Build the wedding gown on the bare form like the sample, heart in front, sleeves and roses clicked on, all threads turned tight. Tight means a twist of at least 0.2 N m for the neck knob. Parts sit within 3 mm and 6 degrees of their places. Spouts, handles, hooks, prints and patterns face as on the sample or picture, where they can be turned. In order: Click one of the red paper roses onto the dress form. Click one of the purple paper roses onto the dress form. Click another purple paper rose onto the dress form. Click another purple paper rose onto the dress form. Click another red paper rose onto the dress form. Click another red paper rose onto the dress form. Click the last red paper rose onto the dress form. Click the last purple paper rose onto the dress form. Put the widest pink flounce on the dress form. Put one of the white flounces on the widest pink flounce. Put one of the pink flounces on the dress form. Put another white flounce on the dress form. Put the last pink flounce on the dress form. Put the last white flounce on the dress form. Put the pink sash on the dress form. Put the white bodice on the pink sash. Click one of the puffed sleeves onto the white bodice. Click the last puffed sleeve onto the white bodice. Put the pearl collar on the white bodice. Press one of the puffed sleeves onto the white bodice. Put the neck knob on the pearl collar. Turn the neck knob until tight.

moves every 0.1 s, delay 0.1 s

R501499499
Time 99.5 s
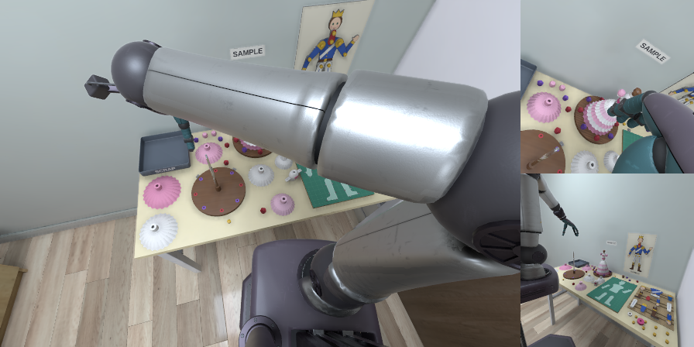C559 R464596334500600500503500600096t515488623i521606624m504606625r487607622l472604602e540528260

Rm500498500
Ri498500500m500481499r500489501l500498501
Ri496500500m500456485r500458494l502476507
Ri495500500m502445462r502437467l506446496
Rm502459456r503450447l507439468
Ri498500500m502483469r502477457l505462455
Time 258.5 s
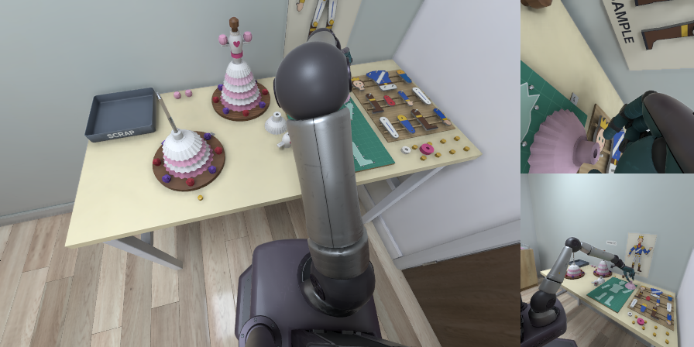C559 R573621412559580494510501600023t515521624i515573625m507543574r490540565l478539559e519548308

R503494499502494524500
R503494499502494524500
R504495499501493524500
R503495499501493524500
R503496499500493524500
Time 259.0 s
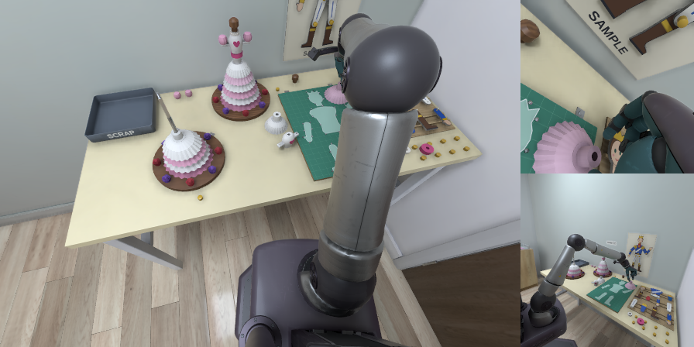C559 R573619413529596499501501600023t515521624i515573625m507543574r490540566l478539559e540542304

R504496499500493524500
R504497500499492524500
R504498500498492524500
R504499500498492524500
R504499500498492523500
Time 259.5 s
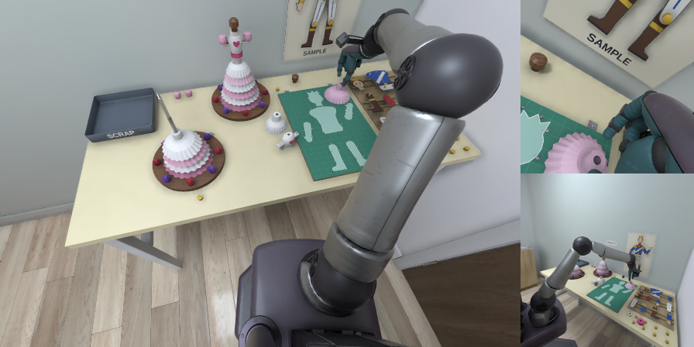C559 R573619413494600499490501599023t515521624i515573625m507543574r490540566l478539559e558544303

R504499499497492523500
R503500500496492523500
R503500500496492522500
R503500500496493519500
R503500499497494515500
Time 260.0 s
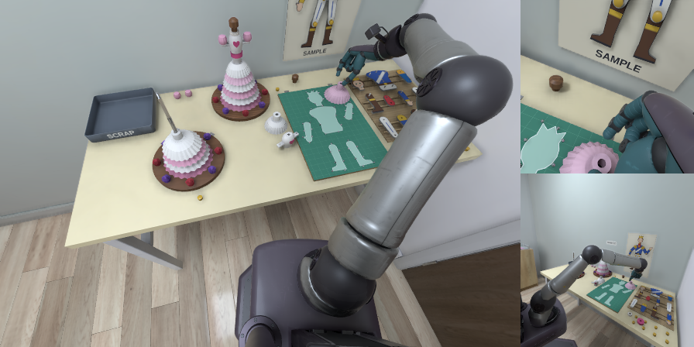C559 R573618413463592491478500598023t515521624i515573625m507543574r490540566l478539559e573553308

R502500499498496509500
hold
hold
hold
hold
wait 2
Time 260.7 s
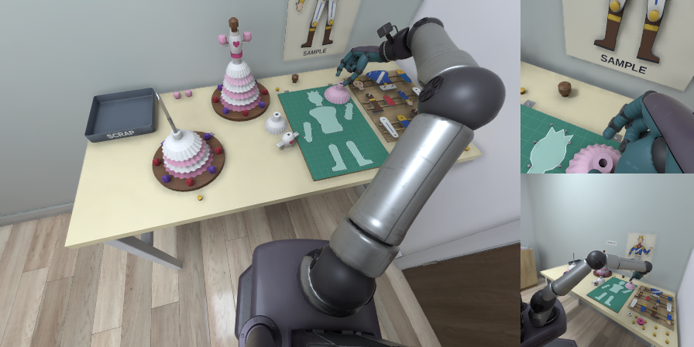C559 R573618413454588487473500596023t515521624i515573625m507543574r490540566l478539559e578559311

R498499500
hold
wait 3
R501501498
R502502498
R504505497
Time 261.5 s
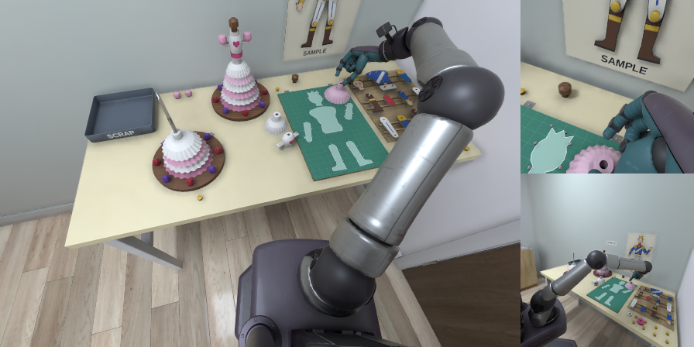C559 R573618413454588487473500596023t515521624i515573625m507543574r490540566l478539559e578559311

R504507497
R503509498
R501510498
R500510499
R500509499t500504500i500496500
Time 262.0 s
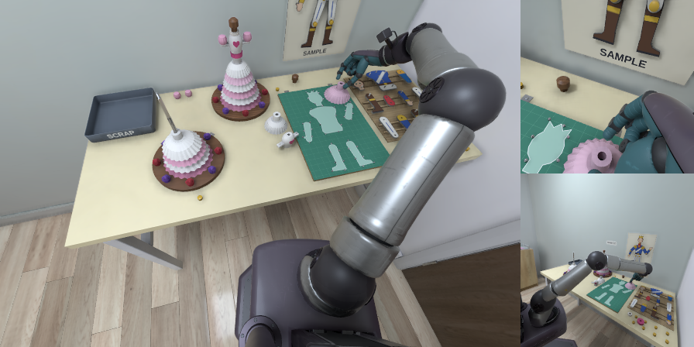C559 R574622412454588487473500596023t515521624i515573625m507543574r490540566l478539559e579560311

R500506499
R500504499t500504500i500496500
Rt500503500i500496500
Rt500503500i500496500
Rt500503500i500496500
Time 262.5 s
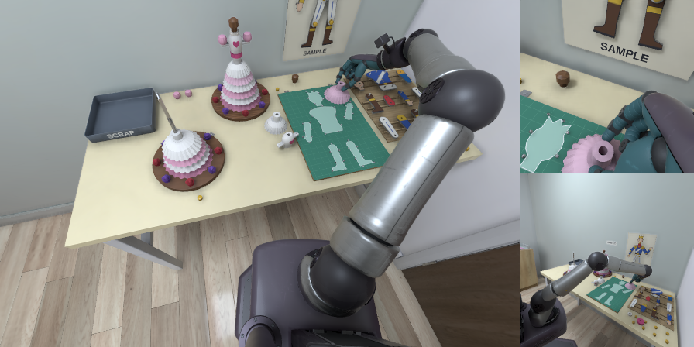C559 R574625412454588487473500596016t515525624i515568625m507543574r490540566l478539559e579560312

Rt500503500i500496500
Rt500504500i500496500
Rt500499500i500498500
Rt500503499i500497499l501500500
Rt500508498i501493498m500500497r500501498l501500498
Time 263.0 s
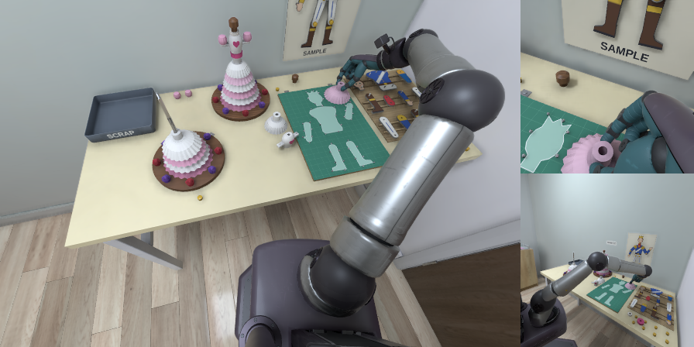C559 R574625412454588487473500596011t515528624i515564626m507543574r490540566l478539559e580560312

R500498499t501510497i501491497r500500497
Rt501509498i501492498m500500497l501500497
R497493498i501492498m500500497r500500497
R493485496m500500497r500500497l500500498
R482476492500498500500t500508498m500500497r500500497l500500498
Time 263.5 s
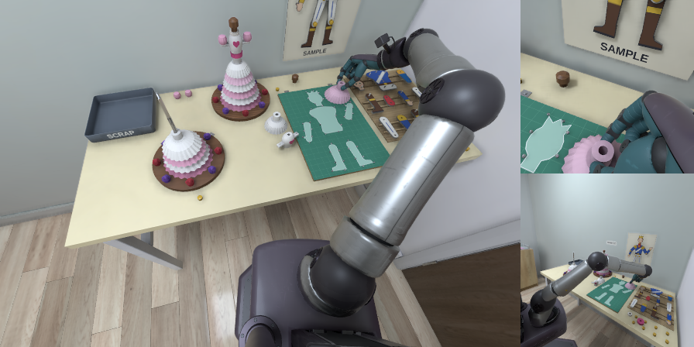C559 R574624412454588487473500596009t516529624i515563625m507543570r490540562l479540556e579560312

R469470485500496500500
R456468480500494500500m500500497r500501497l500501498
R448467475500493500500
R445467473500492500500m500500497r500501498l500501498
R444468472500492500500
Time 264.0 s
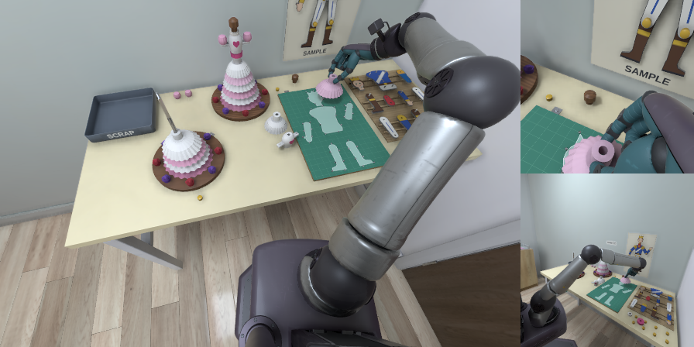C559 R561613406455588485468500595009t516529624i515563625m507544566r490541558l479540553e573551305

R444468472500492500500m500501498r500501498l500501498
R444468471500492500500
R445467471499493501500
R445467470499493501500r499502499
R446467470500492500500
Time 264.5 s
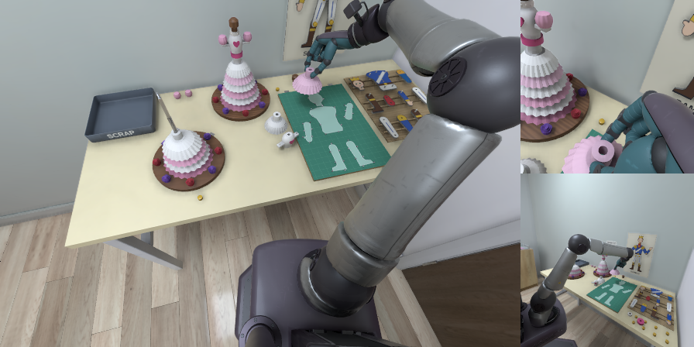C559 R537599394457588480457500590010t516529624i515563625m507545563r490542556l478542551e563540295

R446467470500492500500
R446467469500492500500
R446467469500492500500
R446467468500492500500
R447468468500492501500
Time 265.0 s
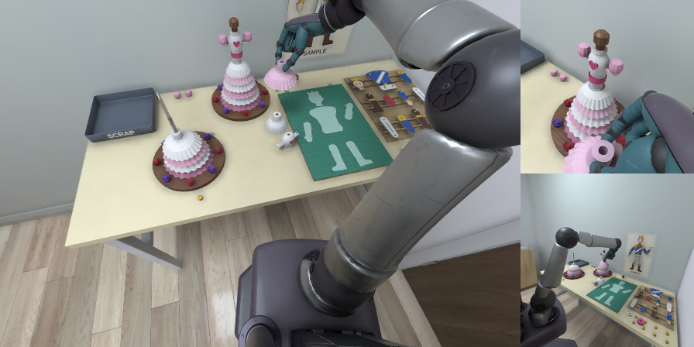C559 R514585382459588475448500585010t515529624i515563625m507545563r490543556l478542551e554534285

R447468467500493501500
R447469467500493501500
R447470466500493500500
R447471465500492500500
R446472465500492500500
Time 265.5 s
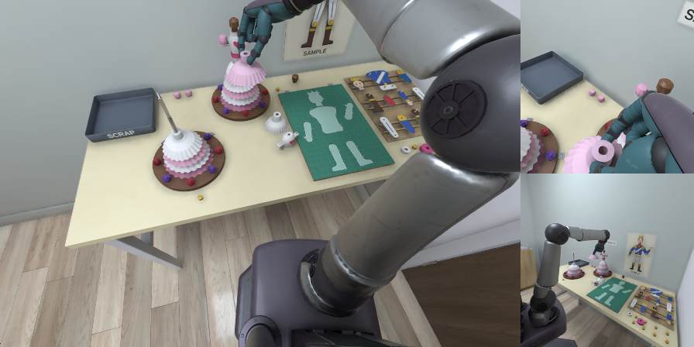C559 R491572368462588471439500579010t515529624i515563625m507545563r490543556l478542551e548531277

R446474464500492500500
R445477464500493501500
R444480463500493501500
R445485463500493501500
R445489463500493500500
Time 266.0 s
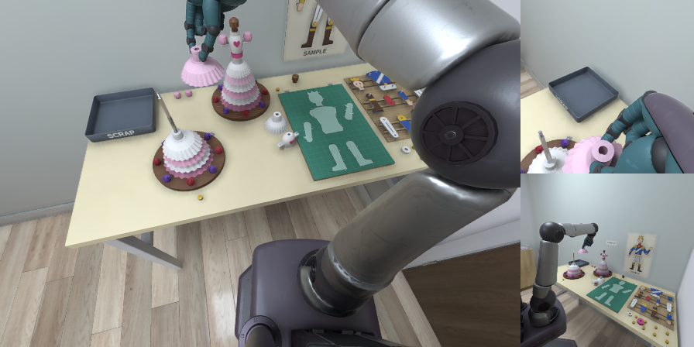C559 R468562353466588466430500572010t515529624i515563625m507545563r490543556l478542551e544530273

R453495468500493500500
R463501475
R477504484500497501500
R489503491
R496501496t499508498
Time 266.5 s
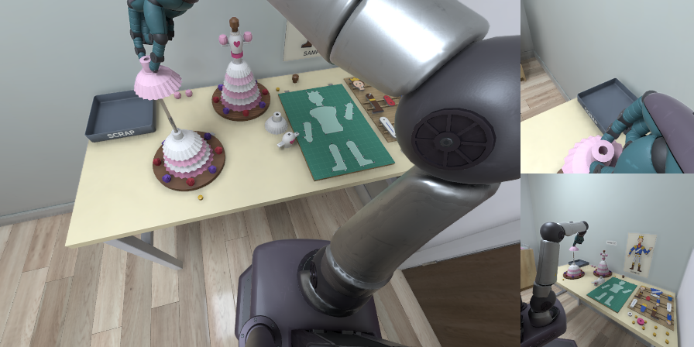C559 R449560341469588464424500565010t515529624i515563625m507545563r490543556l478542551e541530274

hold
hold
hold
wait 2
R503499499
hold
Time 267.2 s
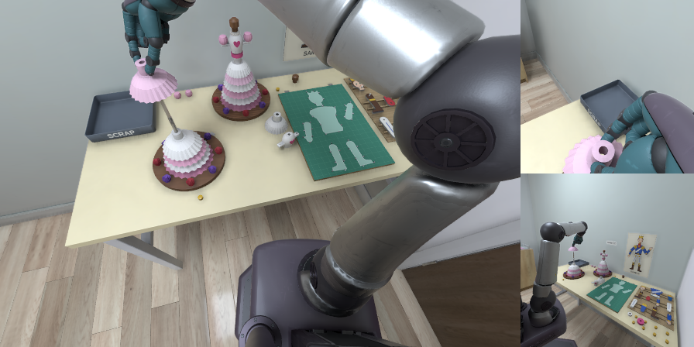C559 R448561340468588463424500565010t514529624i515563625m507545563r490543556l478542551e541530274

R503499499
hold
hold
hold
R501513499
R500526499
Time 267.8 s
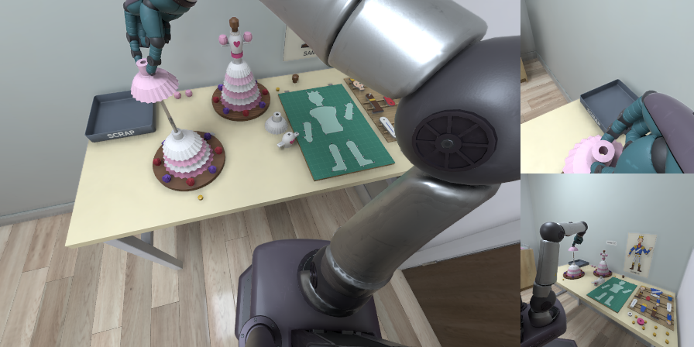C559 R448561340468588463424500565010t514529624i515563625m507545563r490543556l478542551e541530274

R500532499
R500529498
R501523498
R501519499
R501517499
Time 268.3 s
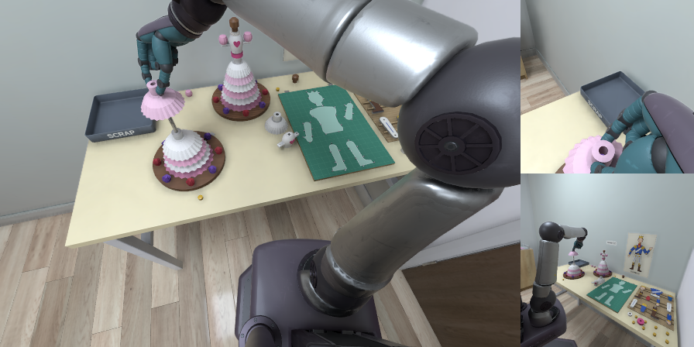C559 R448573340468587463424500565010t514529624i515563625m507545563r490543556l478542551e541530273

R501519499
R501528499
R501539499
R501549499
R501553499
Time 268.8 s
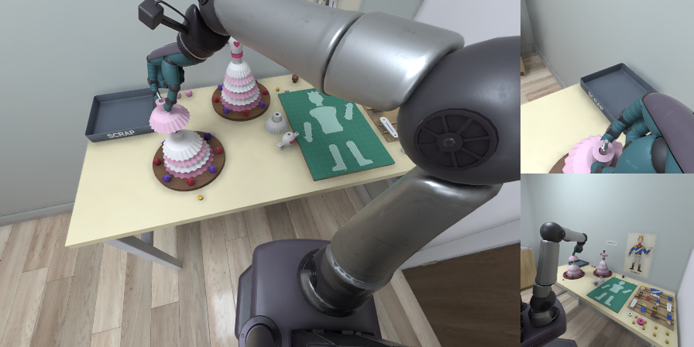C559 R448585340468588463424500565010t514529624i515563625m507545563r490543556l478542551e542530274

R501548499
R501537499
R501522499t501508499
hold
hold
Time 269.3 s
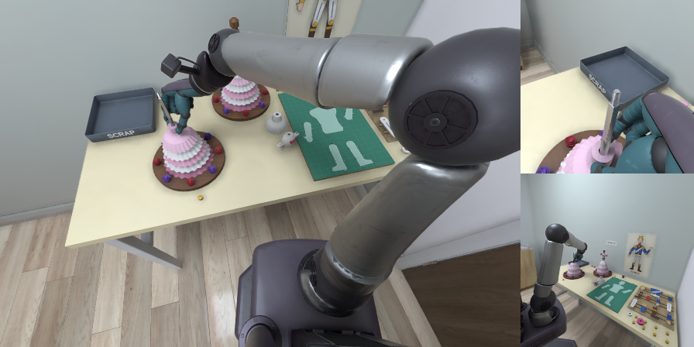C559 R448602340468587463424500565010t514529624i515563625m507545563r490543556l478542551e542531279

hold
hold
hold
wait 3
R500498499t501504499i501496499
Rt500501500i500500501
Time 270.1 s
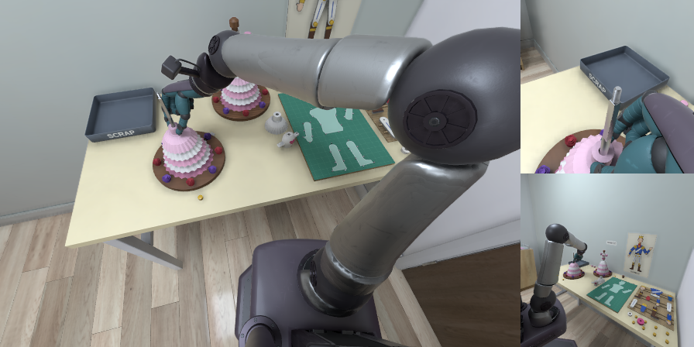C559 R448602340468588463424500565010t514529624i515563625m507545563r490543556l478542551e542531279

R500497498t500498500i500502500
R502496499t500499500i500501500
R505492504t500497500i500502499
R510489510t500496500i500504500m500500501
R520493519t501493500i500507500m500499505r500499502l500499501
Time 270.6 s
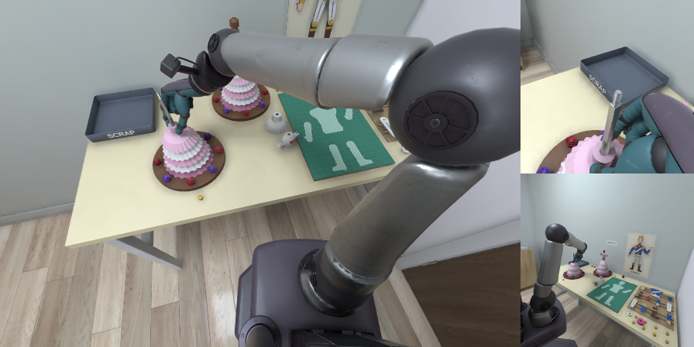C559 R448601340468588463424500565013t514527625i515565625m507545563r490543556l478542551e542531279

R530500525i500506500m500498507r500498506l501498505
R541508530i500504500m499499507r500498504l500498504
R548513531t500499500m499500506r500499507l501498504
R553515530r500499505l501498503
R555516528r500499505
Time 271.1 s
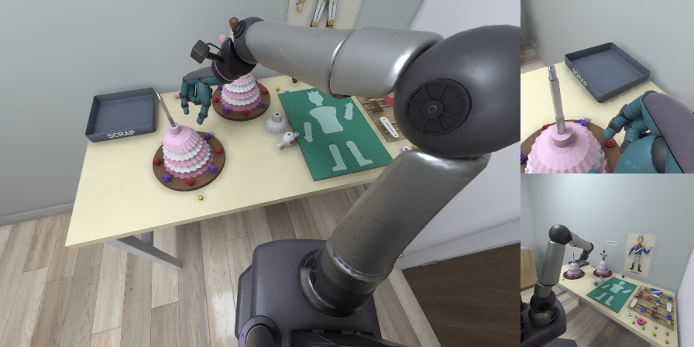C559 R461601351468588463424500565022t515520625i515573625m506543572r490541561l478539555e545532282

R557516526r500500502l501500502
R558516524r500500501
R559515523l500501501
R559515522
R559514522l500501501
